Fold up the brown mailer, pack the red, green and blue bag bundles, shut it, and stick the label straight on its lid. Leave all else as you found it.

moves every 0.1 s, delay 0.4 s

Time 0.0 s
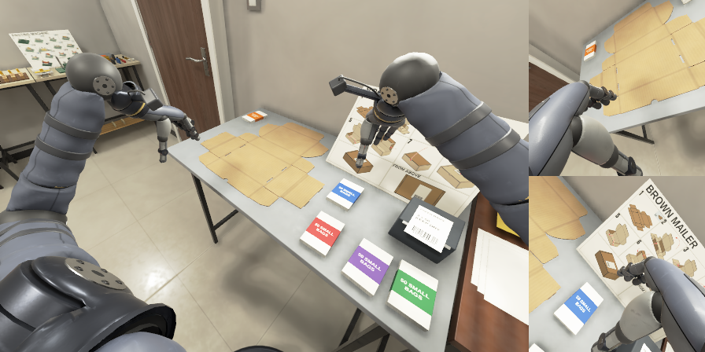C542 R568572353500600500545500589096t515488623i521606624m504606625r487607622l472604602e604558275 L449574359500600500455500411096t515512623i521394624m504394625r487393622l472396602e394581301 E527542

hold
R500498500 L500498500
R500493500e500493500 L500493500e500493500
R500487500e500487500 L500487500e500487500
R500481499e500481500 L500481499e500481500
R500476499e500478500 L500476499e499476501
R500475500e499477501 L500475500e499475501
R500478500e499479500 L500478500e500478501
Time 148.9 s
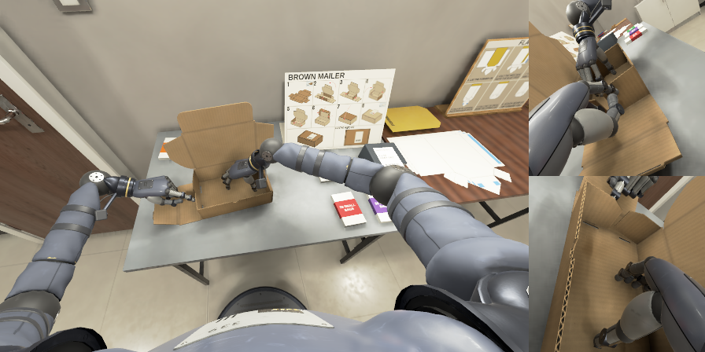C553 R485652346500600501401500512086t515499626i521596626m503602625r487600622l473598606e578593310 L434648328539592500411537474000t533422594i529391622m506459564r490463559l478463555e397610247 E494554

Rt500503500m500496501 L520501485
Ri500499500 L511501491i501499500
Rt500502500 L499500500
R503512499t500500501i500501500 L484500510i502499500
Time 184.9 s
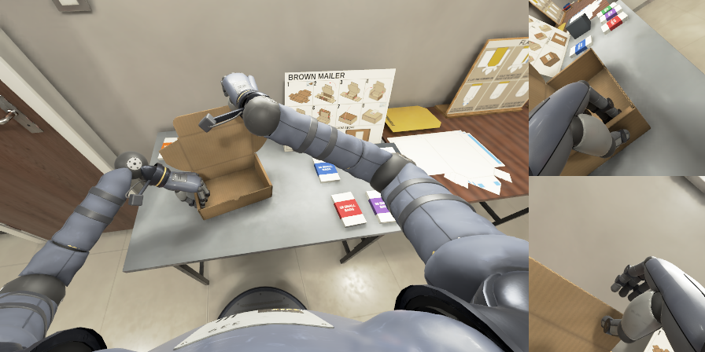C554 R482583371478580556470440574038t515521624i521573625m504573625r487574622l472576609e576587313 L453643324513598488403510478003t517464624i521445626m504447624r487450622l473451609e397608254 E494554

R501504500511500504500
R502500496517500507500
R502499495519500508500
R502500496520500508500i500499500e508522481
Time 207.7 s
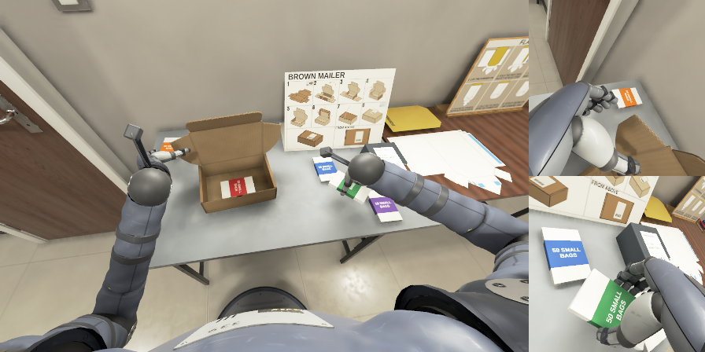C554 R572634339500600500558500581063t515506624i521584626m504584625r488583622l472582610e626590273 L438605345524547585596475487088t515505624i521401626m504402625r488401622l472403606e427628243 E494554

R444494504500486500500e464509526
R445495504500487501500e463506526
R444496505500487501500e462505524
R444497505500486500500
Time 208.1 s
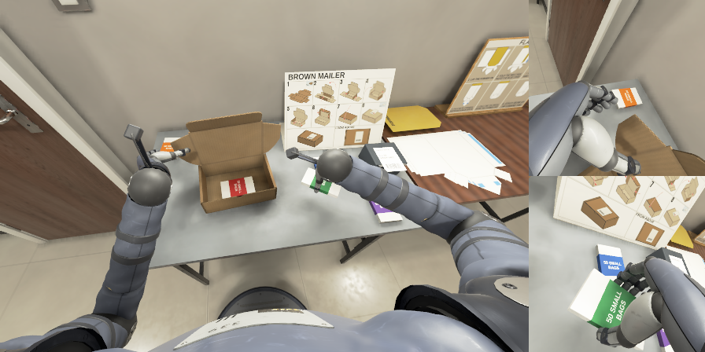C554 R549631341500600500541500591063t515506624i521584626m504584625r488583622l472582610e613598284 L438605345524547585596475487088t515505624i521401626m504402625r488401622l472403606e427628243 E494554

R444497505501485500500
R444499504500484501500
R444501504500484501500
R445502505500484500500e463496514
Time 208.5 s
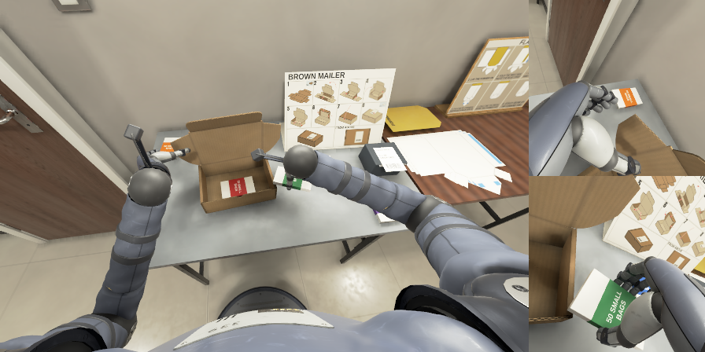C554 R525629343500600500522500598063t515506624i521584626m504584625r488583622l472582610e597601295 L438605345524547585596475487088t515505624i521401626m504402625r488401622l472403606e427628243 E494554

R445503505500483500500e464493513
R447506505500483501500e467494510
R460516504501487501500
R476527502501492501500
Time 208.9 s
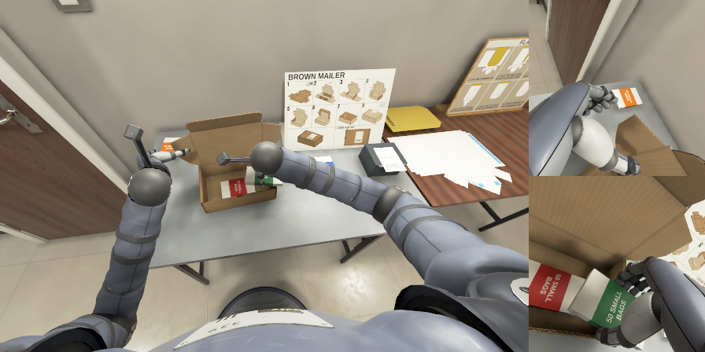C554 R501629344500600500499500600063t515506624i521584626m504584625r488583622l472582610e580602302 L438605345524547585596475487088t515505624i521401626m504402625r488401622l472403606e427628243 E494554

R491535501500496501500
R499535500
R502527500t500512500i501493499r499497500
R501516500
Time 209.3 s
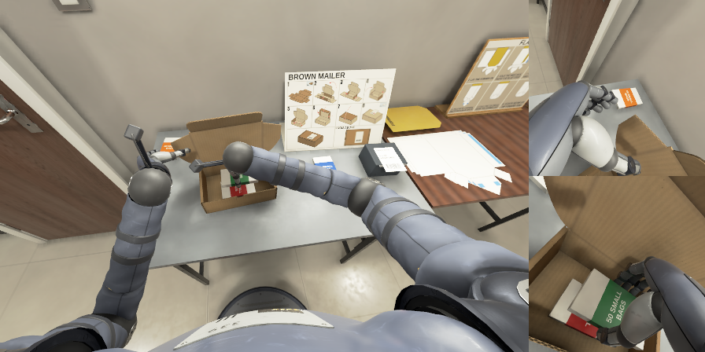C554 R482634346501600500478500597063t515506624i521584626m504584625r488583622l472582610e566600306 L438605345524547585596475487088t515505624i521401626m504402625r488401622l472403606e427628243 E494554

R500507500
hold
hold
hold
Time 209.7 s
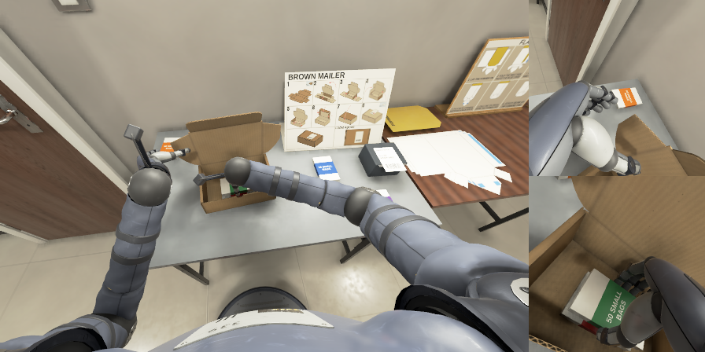C554 R480647346500600500475500597063t515506624i521583625m504584625r487583622l472582610e565605302 L438605345524547585596475487088t515505624i521401626m504402625r488401622l472403606e427628243 E494554

Rt500506500i500497500m500499500r500498500
Rt500501500i500500501m500499500r500499500
Rt500498500i500502500m500502500r500502500l500502500
Rt500498500i500503500m500503500r500503500l500503500
Rt500497500i500504499m500504500r500505500l500505500
Rt500493500i500510500m500509500r500511500l500508499
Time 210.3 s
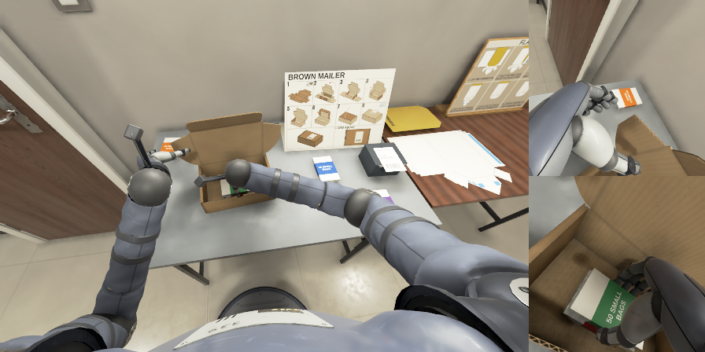C554 R480648346500600500475500597064t515505624i521583625m504584625r487583622l472582610e565606302 L438605345524547585596475487088t515505624i521401626m504402625r488401622l472403606e427628243 E494554

Rt500490500i500512500m500512500r500513500l500511497
Rt500495500l500510496
Rl500507497
Ri499500500
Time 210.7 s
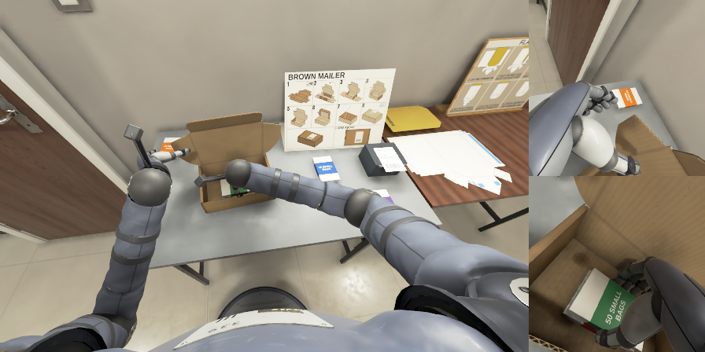C554 R480648346500600500475500597070t515502624i522587625m504587625r487586622l472585610e565606302 L438605345524547585596475487088t515505624i521401626m504402625r488401622l472403606e427628243 E494554

R500491500r501500500
R500476500e500491508
R500464500e500486512
R500462499
